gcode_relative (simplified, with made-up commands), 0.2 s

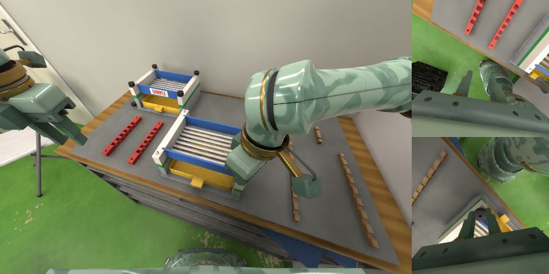R 322 -90 147, 0 0 -100, -66 75 0, 25. L 374 300 220, 1 0 -100, -2 -100 0, 36. Base. Head 0 50. Camera 183 0 455, 64 0 -77, 0 -100 0

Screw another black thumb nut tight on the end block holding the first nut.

T1 G91 G1 X-0.8 Y-0.2 Z-0.1 A-0.2 B0.0 C-22.4 S19.1
